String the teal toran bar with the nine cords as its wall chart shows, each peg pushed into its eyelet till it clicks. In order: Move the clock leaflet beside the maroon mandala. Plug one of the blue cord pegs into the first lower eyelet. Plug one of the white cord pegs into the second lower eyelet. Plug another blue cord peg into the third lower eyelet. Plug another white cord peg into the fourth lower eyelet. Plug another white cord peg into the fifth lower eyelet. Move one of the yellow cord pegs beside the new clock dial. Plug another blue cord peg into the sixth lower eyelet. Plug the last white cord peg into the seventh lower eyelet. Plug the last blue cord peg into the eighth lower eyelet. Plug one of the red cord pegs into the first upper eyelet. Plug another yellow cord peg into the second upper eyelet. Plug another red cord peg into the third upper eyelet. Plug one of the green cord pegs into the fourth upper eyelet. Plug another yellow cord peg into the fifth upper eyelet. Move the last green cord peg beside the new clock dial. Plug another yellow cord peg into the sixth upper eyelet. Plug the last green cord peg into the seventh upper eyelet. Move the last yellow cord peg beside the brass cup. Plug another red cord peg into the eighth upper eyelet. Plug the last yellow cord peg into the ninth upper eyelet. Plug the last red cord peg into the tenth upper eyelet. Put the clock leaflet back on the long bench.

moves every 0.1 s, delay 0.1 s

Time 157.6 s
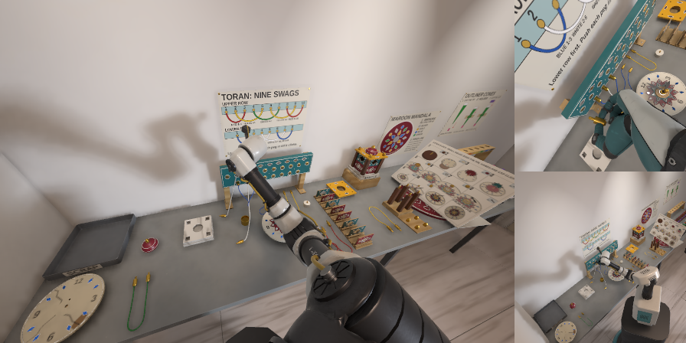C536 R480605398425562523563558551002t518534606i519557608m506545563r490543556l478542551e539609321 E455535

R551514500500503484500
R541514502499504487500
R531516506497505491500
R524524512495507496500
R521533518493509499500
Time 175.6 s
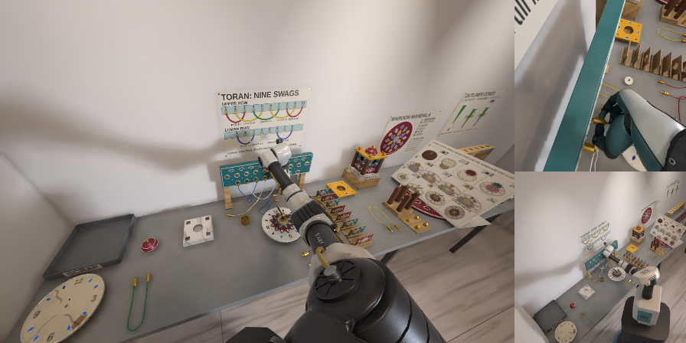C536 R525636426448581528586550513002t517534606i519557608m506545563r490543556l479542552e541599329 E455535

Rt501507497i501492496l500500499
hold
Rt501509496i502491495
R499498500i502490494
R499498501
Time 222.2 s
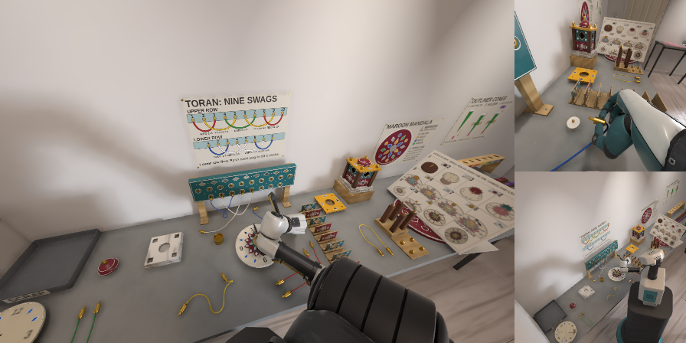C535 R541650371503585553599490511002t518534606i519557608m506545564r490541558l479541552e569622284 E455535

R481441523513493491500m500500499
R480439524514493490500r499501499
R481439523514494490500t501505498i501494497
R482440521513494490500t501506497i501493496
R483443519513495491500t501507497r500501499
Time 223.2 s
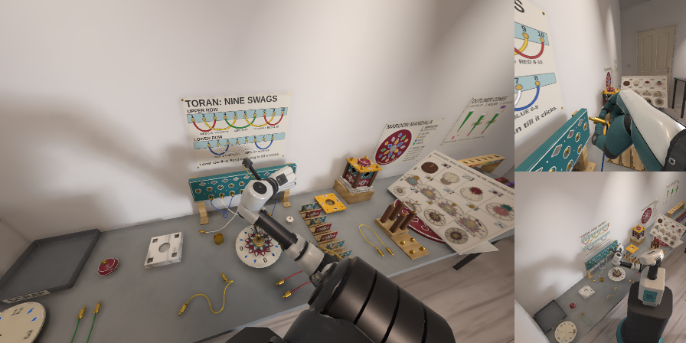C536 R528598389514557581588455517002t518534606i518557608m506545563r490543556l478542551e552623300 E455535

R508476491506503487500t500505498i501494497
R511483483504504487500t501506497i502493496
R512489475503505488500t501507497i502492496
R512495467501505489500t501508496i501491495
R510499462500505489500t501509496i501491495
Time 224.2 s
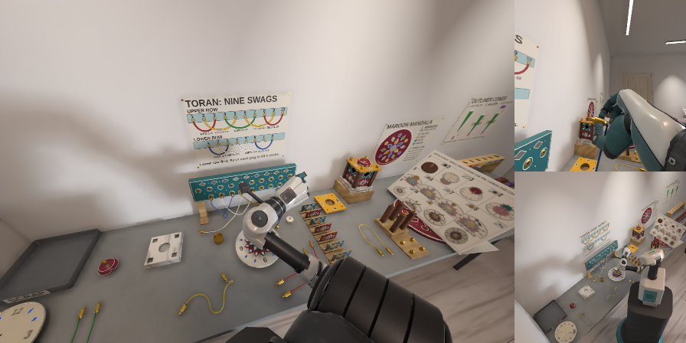C536 R537591364543541581566425503002t517534606i519557608m506546562r490543556l478542550e561625288 E455535

R505500467499504496500
R500501472499503496500
R497505481497502496500
R498512494495501496500
R503517510494500497500
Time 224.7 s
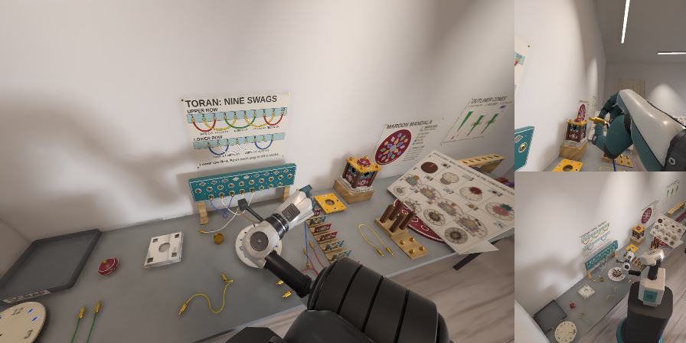C535 R539593351549540577561421502002t517534606i519557608m506546562r490543556l478542550e560629276 E455535

R509518524494500496500
R515514536494500495500
R520511547493501494500
R524509554492501496500
R526509558490502499500
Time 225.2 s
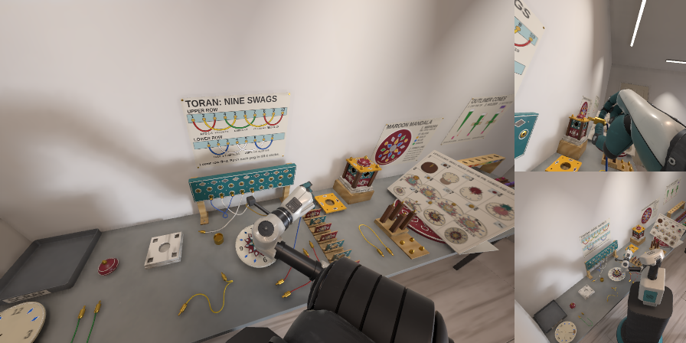C535 R546601365553544573555417511002t517534606i519557608m506546562r490543556l478542550e570622284 E455535

R526510560488501503500
R526513559486501506500
R525514556486501510500
R522514549487501512500
R516511539490501513500
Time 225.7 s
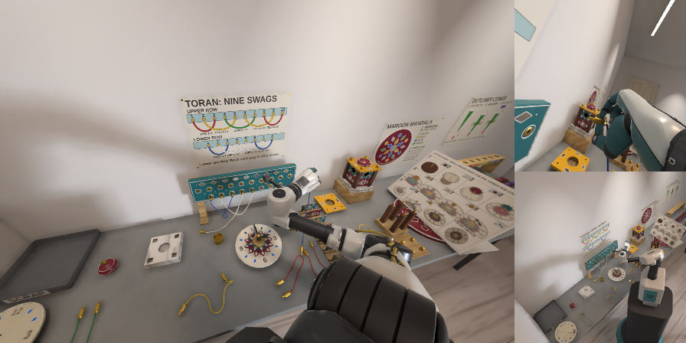C536 R559609392550562561561425525002t517534606i519556608m506546562r490543556l478542550e580603303 E455535

R507509527492500512500
R497508516494500514500
R485509505495499517500
R474512497495500523500
R462517492494500529500t502507497i501494497
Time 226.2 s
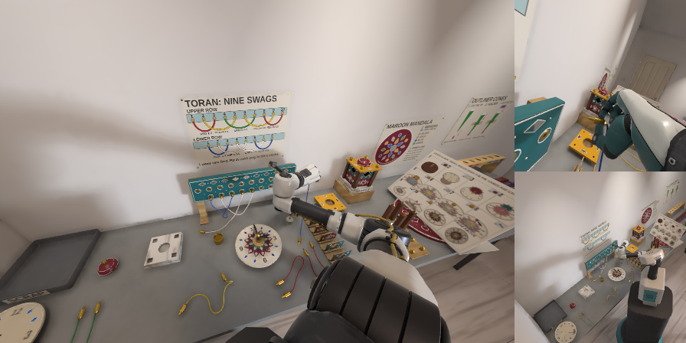C536 R559615401533578553577445533002t517534606i519556608m506546562r490543556l478542550e580596309 E455535

R453522490492501535500t502508496i501493496
R447524488490502538500i501492496
R444524487489503538500t501510495i501491495
R443524486488504538500
R444523486487505536500
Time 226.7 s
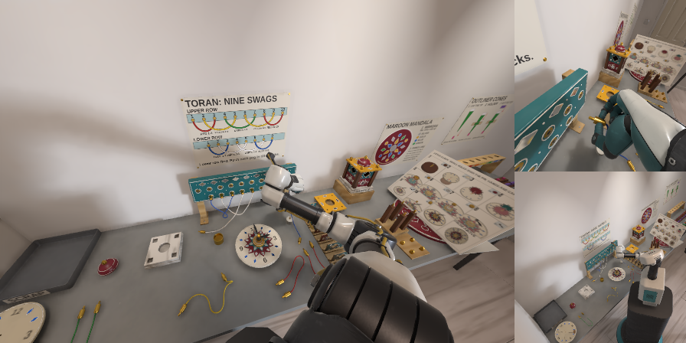C536 R535626396485590542594501533002t518534606i518556608m506546562r490543556l478542550e574600311 E455535

R451520487487505531500
R462514490490504523500
R479507494495502513500
R492501497498500505500
Rt501506497i501494497
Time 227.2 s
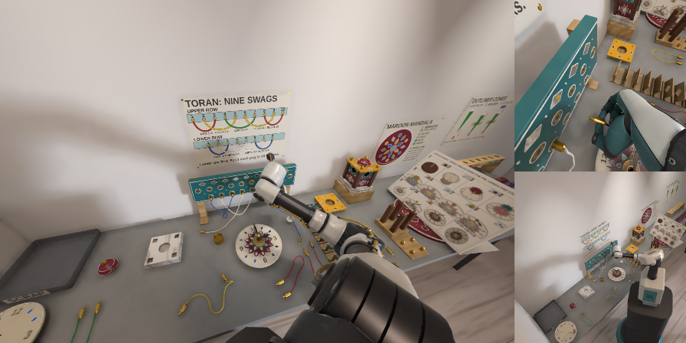C536 R516634392452582531588542524002t518534606i518557608m506546562r490543556l478542550e569604312 E455535

Rt501504498i501496498
Rl500500501
Rm500499501
Rl501500501
hold
R496500500499500501500
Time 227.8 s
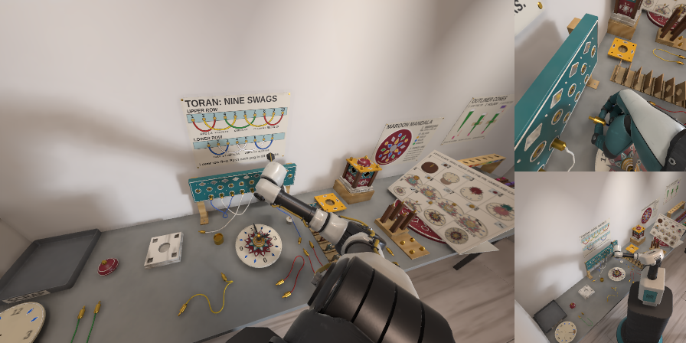C536 R516634392452582531587542524002t518534606i519557608m506545563r490543556l478542551e570603312 E455535

R489503500497501505500
R484504503496502507500
R485503510497501506500
R489501513
R494500509500500501500
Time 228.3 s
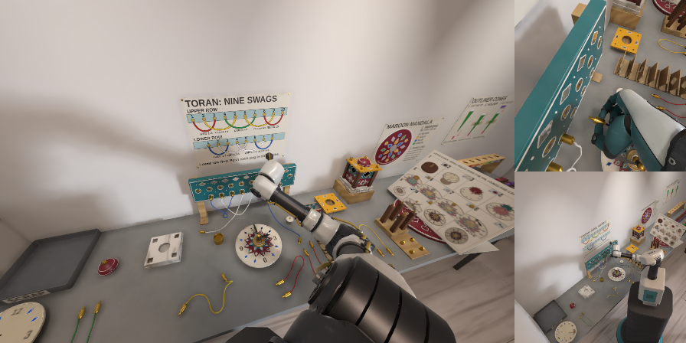C536 R511635394446580528584549521002t518534606i519557608m506545563r490543556l478542551e564607313 E455535

hold
hold
hold
hold
hold
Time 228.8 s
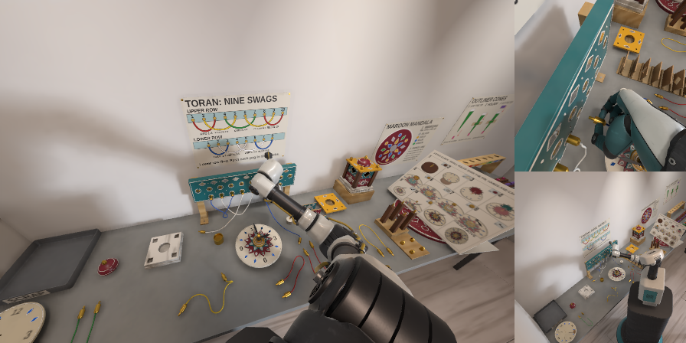C536 R510636396446579528584550521002t518534606i519557608m506545563r490543556l478542551e560608314 E455535

R500498498
hold
hold
hold
hold
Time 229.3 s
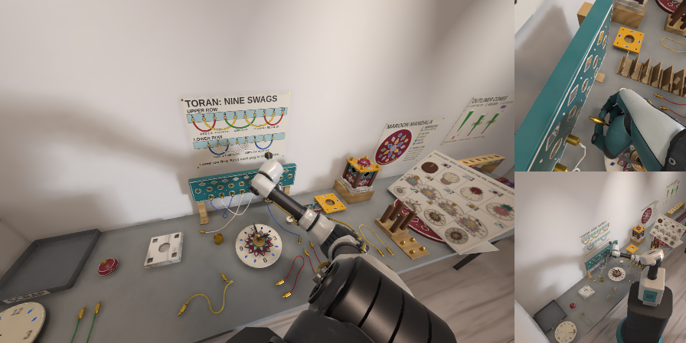C536 R510636396446579528584550521002t518534606i519557608m506545563r490543556l478542551e561608314 E455535

hold
hold
hold
hold
hold
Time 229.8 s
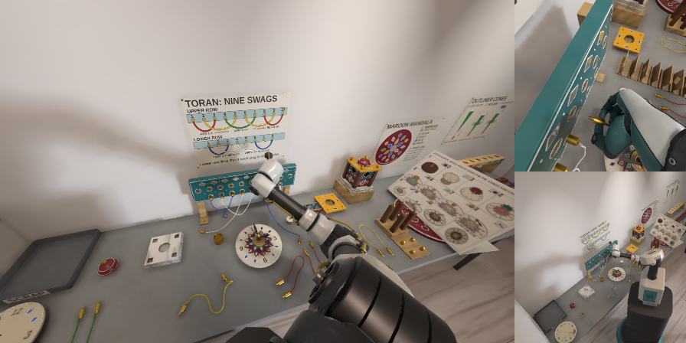C536 R510636396446579528584550521002t518534606i519557608m506545563r490543556l478542551e561608314 E455535

R498498503
R497498507
R496499509
R496499508501500501500
R497498507
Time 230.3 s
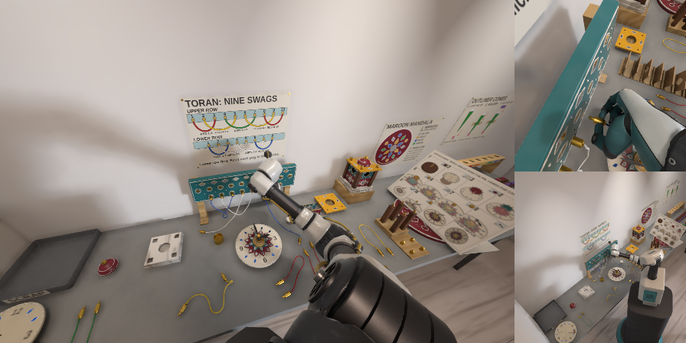C536 R510636398446579528584550521002t518534606i519557608m506545563r490543556l478542551e558609315 E455535

R498498505
R498498504
R498498504
R498498505
R498498505
